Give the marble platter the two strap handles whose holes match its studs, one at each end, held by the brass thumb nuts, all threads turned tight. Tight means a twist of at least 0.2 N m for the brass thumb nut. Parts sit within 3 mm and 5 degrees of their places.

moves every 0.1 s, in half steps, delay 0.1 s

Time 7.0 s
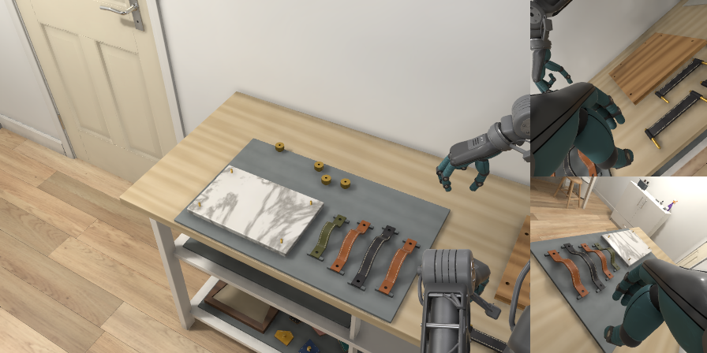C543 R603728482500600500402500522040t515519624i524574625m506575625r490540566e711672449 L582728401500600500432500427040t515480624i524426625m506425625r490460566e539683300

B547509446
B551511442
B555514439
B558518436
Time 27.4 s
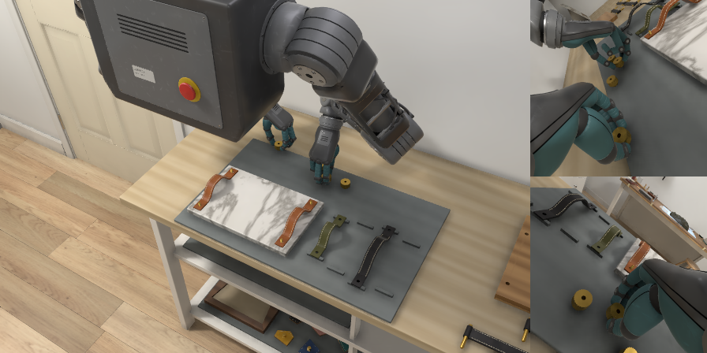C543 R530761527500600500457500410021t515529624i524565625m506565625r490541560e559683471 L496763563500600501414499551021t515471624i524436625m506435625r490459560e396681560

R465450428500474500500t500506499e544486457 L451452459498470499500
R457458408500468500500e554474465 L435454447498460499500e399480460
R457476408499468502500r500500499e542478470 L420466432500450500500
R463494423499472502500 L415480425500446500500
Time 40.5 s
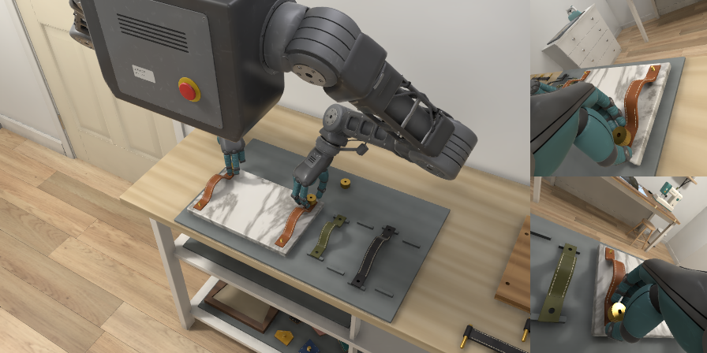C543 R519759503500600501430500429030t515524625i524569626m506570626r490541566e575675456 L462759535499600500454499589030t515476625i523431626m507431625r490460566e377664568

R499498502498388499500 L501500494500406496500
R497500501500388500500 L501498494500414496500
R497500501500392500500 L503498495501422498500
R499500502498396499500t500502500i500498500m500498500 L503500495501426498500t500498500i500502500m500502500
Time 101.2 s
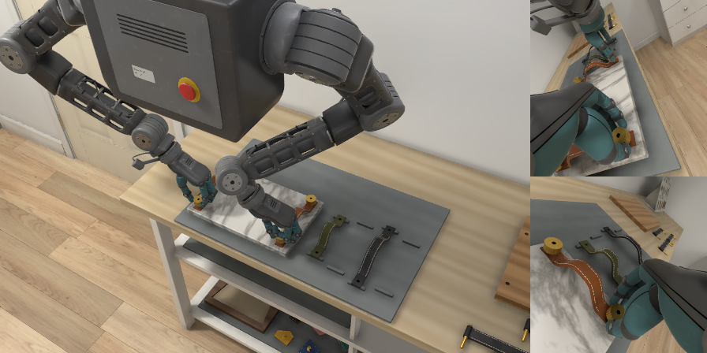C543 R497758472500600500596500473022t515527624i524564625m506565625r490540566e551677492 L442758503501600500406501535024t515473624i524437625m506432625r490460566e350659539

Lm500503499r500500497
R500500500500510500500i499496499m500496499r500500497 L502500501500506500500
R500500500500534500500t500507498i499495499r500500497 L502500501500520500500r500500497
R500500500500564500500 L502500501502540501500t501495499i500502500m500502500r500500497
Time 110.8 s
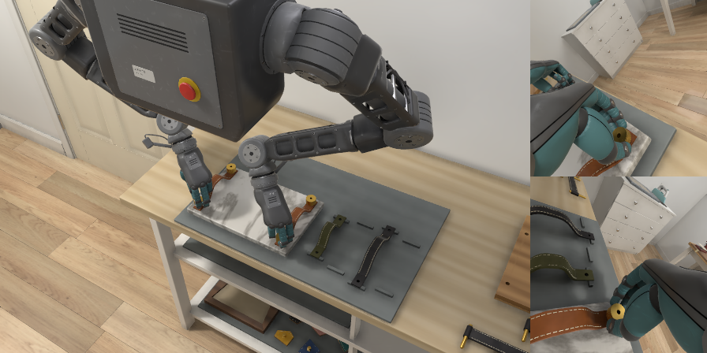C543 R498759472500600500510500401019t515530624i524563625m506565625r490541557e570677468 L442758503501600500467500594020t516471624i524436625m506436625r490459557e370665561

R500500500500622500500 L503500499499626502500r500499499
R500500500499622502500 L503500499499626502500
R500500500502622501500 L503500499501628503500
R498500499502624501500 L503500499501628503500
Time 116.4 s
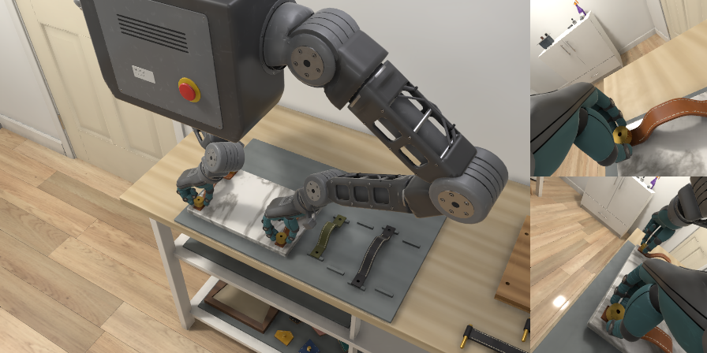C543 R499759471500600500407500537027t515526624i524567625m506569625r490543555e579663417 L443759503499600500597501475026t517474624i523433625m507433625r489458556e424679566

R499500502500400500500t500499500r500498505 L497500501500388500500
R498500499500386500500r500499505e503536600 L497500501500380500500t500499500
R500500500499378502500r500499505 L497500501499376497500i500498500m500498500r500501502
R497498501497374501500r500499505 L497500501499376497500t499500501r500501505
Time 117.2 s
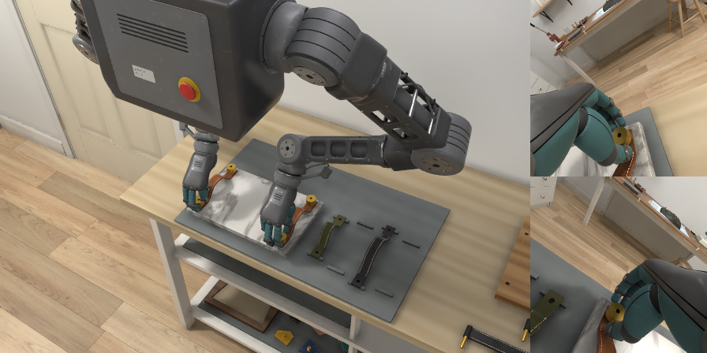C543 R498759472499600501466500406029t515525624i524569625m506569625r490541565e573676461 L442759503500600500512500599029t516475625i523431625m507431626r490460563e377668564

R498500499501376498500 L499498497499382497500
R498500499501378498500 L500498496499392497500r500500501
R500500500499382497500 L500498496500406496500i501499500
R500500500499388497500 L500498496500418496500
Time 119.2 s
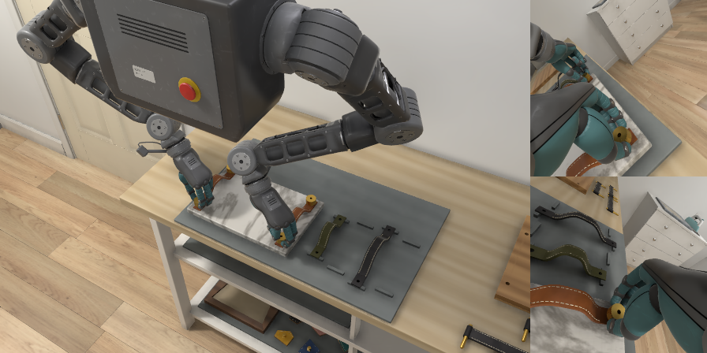C543 R498759472500600500543500410020t515530624i524564625m507566625r490541558e565678474 L442759503501600500441500581020t516470624i523435625m506436625r490459557e364663558

R499500497500620500500r500501499 L501500498499616502500
R498500499500622500500r500502499 L501500498499624502500
R498500499502622501500 L501500498499626502500m500504499r500499499
R498500499502624501500 L501500498501626503500
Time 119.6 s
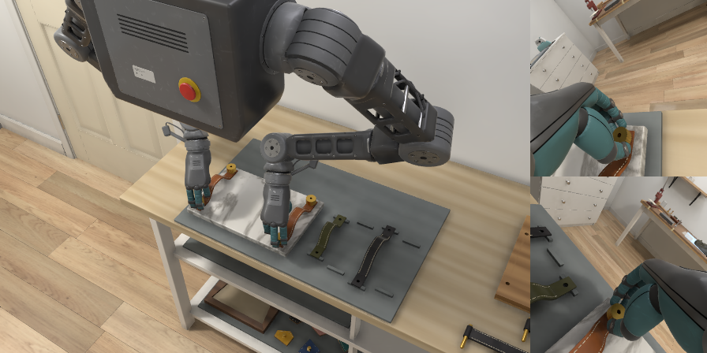C543 R498759472500600500459500409020t515530624i524563625m506566625r490543556e576675452 L442759503501600499520501598020t515471624i523435625m506437625r490458556e384671566

R498500499502624501500 L501500498502626501500
R498500499500622500500 L501500498502626501500
R498500499500622500500 L501500498501626503500e627522498
R500500500502616501500t501508498i499497499 L501500498502622501500
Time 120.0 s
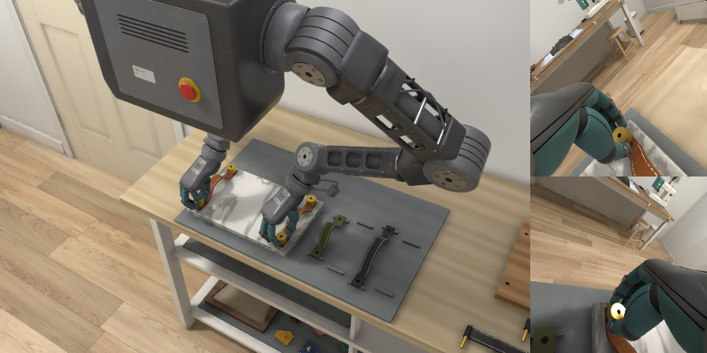C543 R499759471501600499404501473019t514530624i524563625m506565625r490543556e580667429 L442759503500600499589500545020t515471624i523436625m506436625r490457556e410678567

R499498502502606501500m500495498 L501500498502618501500t499489497i500505499
R499498502502586501500t501504499i499498499m500497499 L501500498502602501500t500495498i500502499m500502499
R499498502502564501500t500499500i500499500m500499500 L501500498502582501500t500501500i499500500m500499500
R499500502502528501500t500497500i500502500m500502500 L500500500500536500500t500503500i499498500m500498500
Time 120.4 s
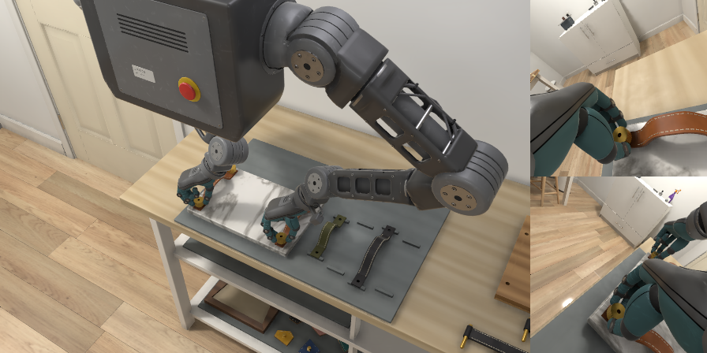C543 R499759471500600500409500541020t515530624i524564625m506566625r490543556e577662412 L443759503499600500595500469021t516471624i524435625m506436625r490457556e429679564

R499500502500490500500t500496500i500503500m500504500 L502500501500482500500t500504500i500496500m500496500
R501500503501452498500i500503500m500503500 L501500503500436500500m500496500
R499500502500426500500m500501500 L499500502500410500500
R500502500500408500500t500499500i500502500r500498504 L499500502498396499500t500501500m500498500r500501504
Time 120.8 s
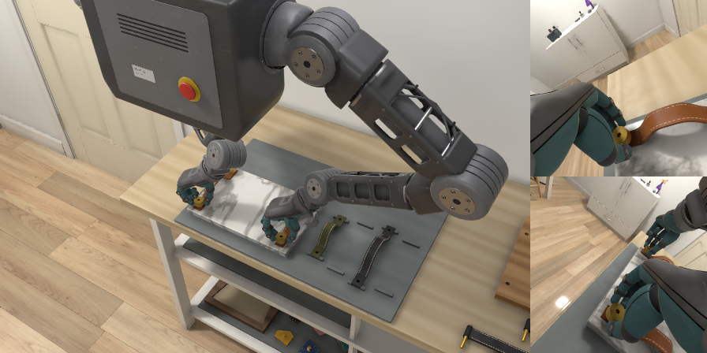C543 R499759471501600501404500528027t514526624i524567625m506569625r490543556e580663420 L443759503499600500599501486029t516475624i524431625m506432626r490457556e421679566

R499500502500392500500r500499505 L499500502498384499500r500501505
R498500499499382502500t501499500r500499505 L497500501498378499500r500501505
R497498501497376501500m501500500r500499505 L497500501501376498500r500501505
R498500499498374499500r500499504 L498500499501374498500r500501505
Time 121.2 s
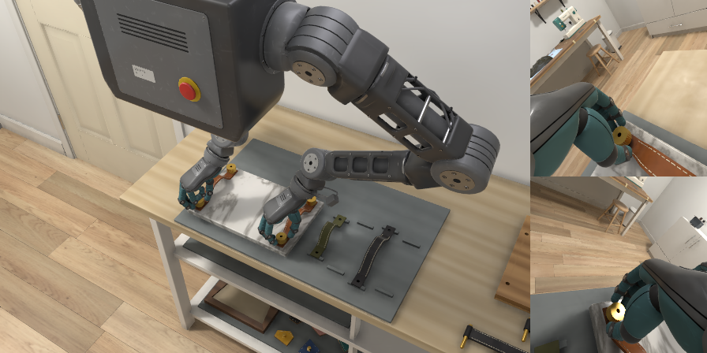C543 R499759472500600501411500454029t515525624i524569625m506569625r490542561e580670441 L442759503499600499577501564030t515476624i524431625m506431626r490459561e398675567

R499500502498374499500r500499503 L498500499499374497500
R500500500498374499500r500499502 L498500499499374497500
R499500502498374499500 L498500499499374497500r500500501
R498500499498376499500 L499498497500378496500
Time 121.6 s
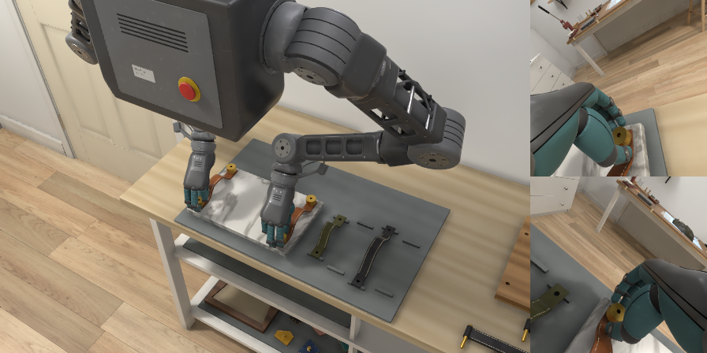C543 R498759472499600501479500402029t515525624i524569625m507569625r490540566e572676465 L442759504499600500498500600030t515476624i524431625m506431626r490460565e373667562

R497500501501378498500 L499498497500388496500
R498500499501380498500 L500498496500398496500
R500500500501382498500 L500500496499412497500
R500500500498388499500t500504500i499496500m500495500 L501498494499424497500t500496500i500504500m500505500e447488432
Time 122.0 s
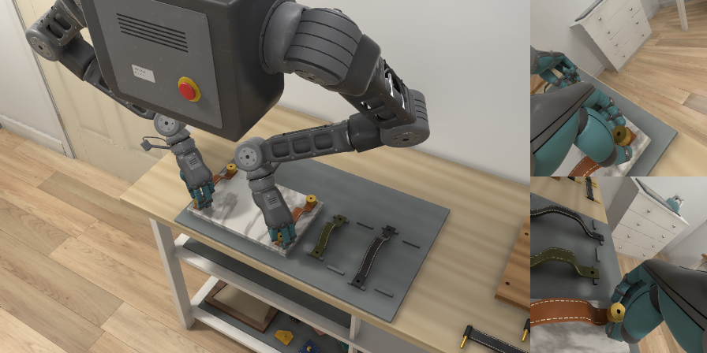C543 R498759472499600500561501421029t515525624i524569625m507569625r490540566e559677483 L442759504500600500429500570030t515476624i524431625m506431626r490460566e358661551

R500498500498406499500 L502498496499438497500t500495500
R500498500501428498500i500496500m500495500 L502498496499454497500i500504500m500506500
R500500500501460498500t500503500i500496500m499500500 L501500498501474498500t499496500i500504500m500501499
R500500500500486500500t500499500i500496500 Lt500499500i500499500m500502499
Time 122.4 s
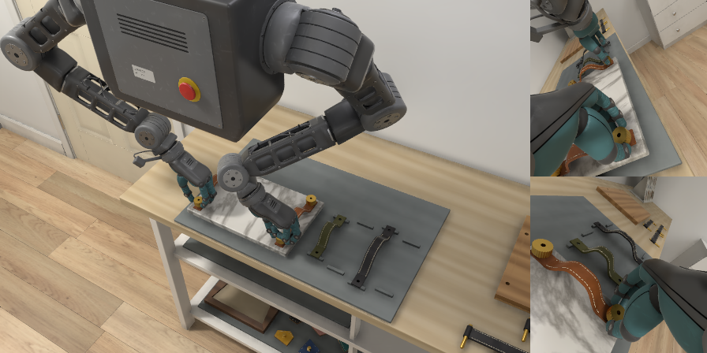C543 R497759472500600500596500471022t516528624i524564625m507565626r490540566e550676493 L442759503500600499407501537022t515472624i524435625m506435626r490460566e351660539

Rt500502500i500501500m500497499 Lt501495499i500501500m500504499r500500499
R500500500t500507498i500499499m500495498r500501498 Lt502492498i499502499m500505498r500500497
R498500499500504500500t500505499i500500499m500497499r500500497 L500500500500502500500t501494498m500504499
R498500499500522500500t500505499i500499500m500496499r500500497 L501500498500514500500t501493498i499504499m500505498r500500497
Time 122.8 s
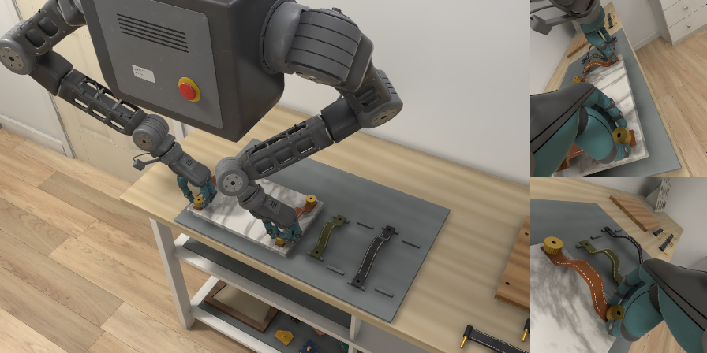C543 R497759472500600500596500473020t516529624i524564625m506565625r490541565e550676493 L442759503501600500406501535021t515471624i523435625m506435625r490459564e351660539

R500500500500546500500t500505499i499498500r500500497 L500500500500528500500t501492498r500500497
R500500500500576500500t500506499i499497500m500494499r500500497 L500500500500548500500e532502564
R500500500500600500500t500507498m500494498r500500497 L500500500500564500500m500504499r500500497e540508563
R501500498500610500500i500497499r500501497 L500500500499578502500t499492498
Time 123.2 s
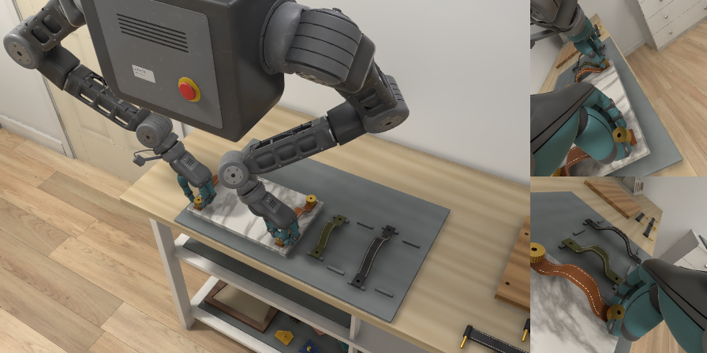C543 R497759472500600500578500438020t515529624i523564625m506565626r490540561e558678484 L442759503501600500418501557020t516471624i523436625m506436625r490459561e357660550

R501500498500612500500t501507498m500493497r500501497 L500500500499588502500t499491498i500504499r500499497
R500500500500614500500t501509498i500496499 L500500500501600503500t499489497m500505498e571528554
R500500500500618500500t501510498r500501498 L500500500500614500500t499489497i500505499r500499498
R500500500502622501500 L501500498499622502500m500506498r500499499
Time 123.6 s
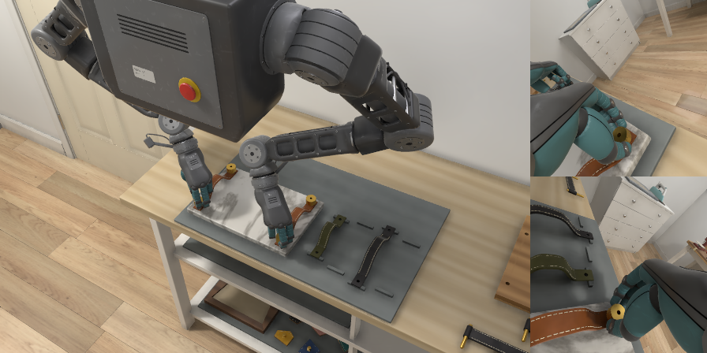C543 R498759472501600500508500400019t516529624i524563625m507565625r490541557e570677467 L442759503501600500469500595019t516470624i524436625m506436625r490458557e371666561

R500500500502622501500i499496499m499492498r500501499 L501500498499626502500r500499499
R501500498502622501500e548466388 L501500498501626503500r500499499
R500500500502622501500 L501500498501626503500
R500500500502624501500 L501500498501626503500
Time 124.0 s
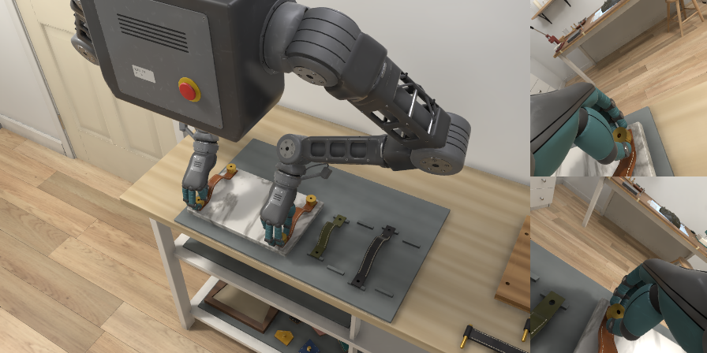C543 R498759472501600500429500430019t516530624i524563625m506565626r490543556e580671444 L442759503500600499555500584019t516471624i524437625m506437625r490457556e394675566

R500502500500624500500 L501500498502626501500e632522505
R500502500500618500500 L501500498502624501500
R499500502502608501500 L503500499502620501500
R500500500502594501500t500505499i499497499m500495498 L503500499502608501500t499493498i499502499m500503499
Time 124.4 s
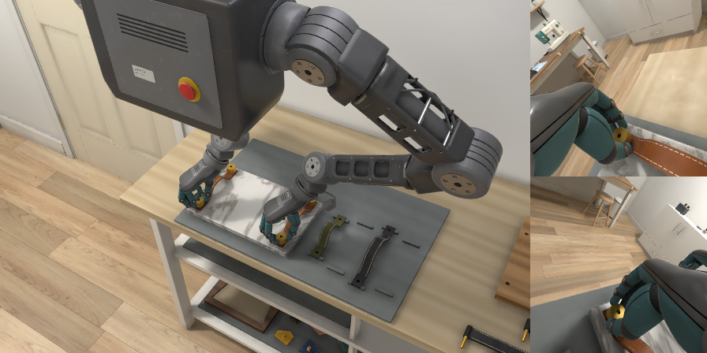C543 R499759471500600499400500508019t516530624i524564625m506565626r490543556e580663421 L442759503500600499600500510019t516471624i524437625m506437625r490457556e419678566

R500500500502572501500t500501500i500499500m500499500 L501500498502588501500t500499500i500501500m500501500
R500500500503540499500t500498500i500502500m500502500 L501500498502554501500t500502500i500499500m500499500
R499502502501498498500t500496500i500504500m500504500 L503500499500498500500t500504500i500496500m500496500
R501502503501462498500t500496500i500504500m500504500 L502500501498448499500t500504500i500496500m500496500
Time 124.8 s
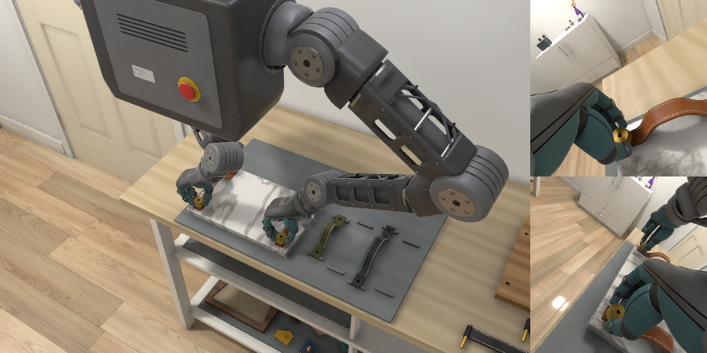C543 R499759471500600500412500548023t516528624i524565626m507567627r490543556e577662412 L442759503499600500591501459022t517473624i524435625m506436626r490457556e429679564

R500500504500432500500i500503500 L501500503498416499500t500502500
R498500499500414500500m500501499r500499504 L499500502500400500500m500498500r500501502
R500500500500398500500t499499500r500499505 L497500501500388500500t499500500r500501505
R497500501500384500500m500499499r500499505 L497500501498380499500r500503506
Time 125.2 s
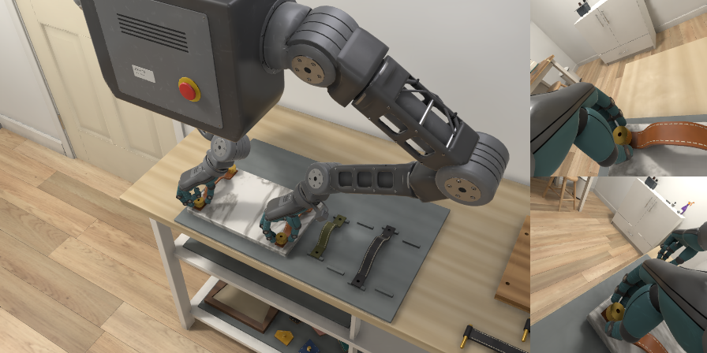C543 R499759471501600501400501501029t516525624i524569625m507570626r490542558e582665429 L443759503499600500598501518029t517475624i524432625m506432626r490458557e412678567

R497500501499376502500r500499505 L497500501499376497500t499500500r500502506
R497500501497374501500r500499505 L497500501499374497500t499500500r500501505
R498500499498374499500 L498500499499374497500
R497500501498374499500 L498500499499374497500r500500502
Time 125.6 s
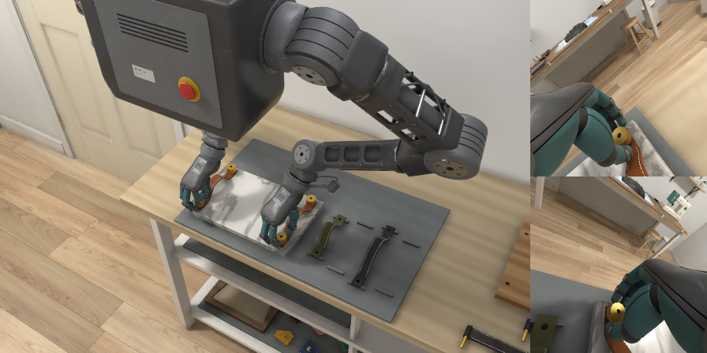C543 R499759472499600501434500425029t515525624i524569625m507570625r490540565e578672453 L442759503500600500548501588029t515476624i524432625m506431626r490460564e387672566

R497500501498374499500 L498500499499374497500i500499500
R497500501498376499500 L498500499499376497500
R497500501501378498500 L498498499499384497500
R498500499501380498500 L500498496500396496500
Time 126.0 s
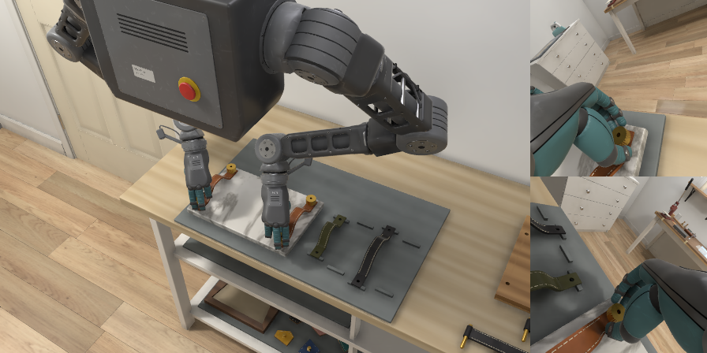C543 R498759472499600500516500401029t515525624i524569625m507569625r490540566e566676476 L442759504499600500462500593030t515476624i524431625m506431626r490460566e365663558

R500500500501382498500e435508570 L503498495500408496500
R500500500500384500500t500501500i500498500m500499500e441510549 L501498494499420497500t500499500i499501500m500502500e443488431
R496498498500400500500t500505500i500495500m500495500 L501498494499434497500t500495500i499505500m500506500
R498498499501420498500i500495500 L502500496501450498500i500505500e466496435
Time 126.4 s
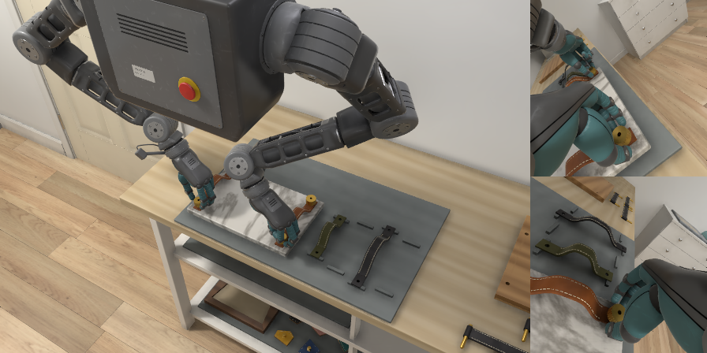C543 R497759472499600500584501446028t515525624i524568625m507569625r490540566e555678488 L442759503500600499415500552028t515475624i524431625m506432626r490460566e354660545

R499500502501450498500t500505500i500494500m500495500 L501500498501468498500t500495500i500505500m500501500
R500500500498478499500t500501500i500499500m500499500 Lt500498500i500505500m500500499
Rt500505498i499498499m500498499r500500499 Lt500496499i500501499m500504498
Rt500510497i499496498m500496498r500500497 Lt501493498i499503499m500507498r500500497
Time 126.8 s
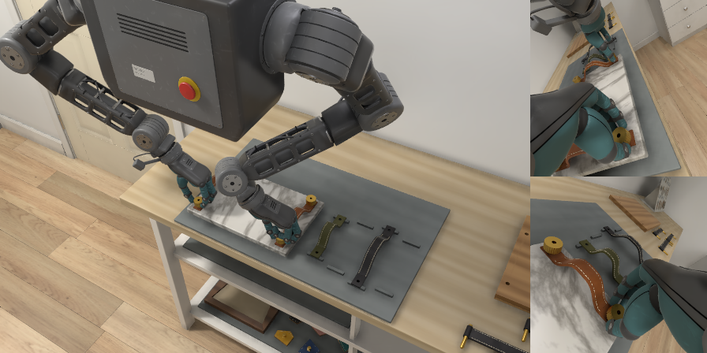C543 R497759472500600500596500474022t516528625i524564626m507565626r490540566e551677492 L442759503501600500406501535021t515471625i524436626m506434626r490460566e351660539

Rt500512497m500495498 Li499502499m500506499
R500500500500516500500t499511497i499495499r500500497 L500500500500510500500i499503499r500500497
R500500500500540500500r500500497 L500500500500524500500r500500497
R500500500500568500500 L500500500502542501500e529504558
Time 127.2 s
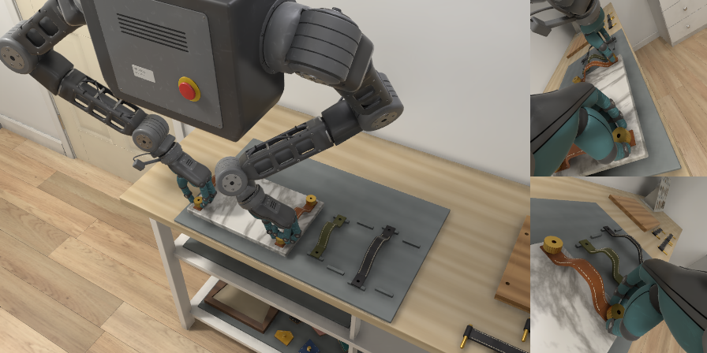C543 R497759472500600500594500466020t515529624i524563625m507565625r490540562e553677490 L442759503501600500408501539020t516471624i523436625m506435626r490460562e353660543

R501500498500594500500m499494498r500500497 L500500500502560501500t499493498r500500497e535508558
R501500498500608500500 L500500500499574502500
R501500498500612500500t502510498r500501497 L500500500499584502500r500499497e559516564
R499500497502612501500 L500500500499596502500t499491498i500504499m500505498
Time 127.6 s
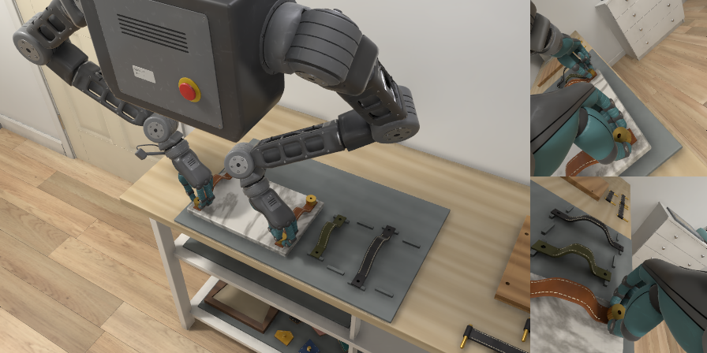C543 R498759472500600500553499415019t513530624i524563625m506565625r490541559e563679476 L442759503501600500434500575020t516471624i523436625m506436626r490460559e362662556

R499500497502618501500 L500500500499610502500t498490498i500505499
R500500500500622500500t504510498r500501499 L500500500499622502500t498490497r500499499
R498500499500622500500 L501500498499626502500
R496500498500622500500t508510497r500501499 L501500498499626502500t496490497r500499499
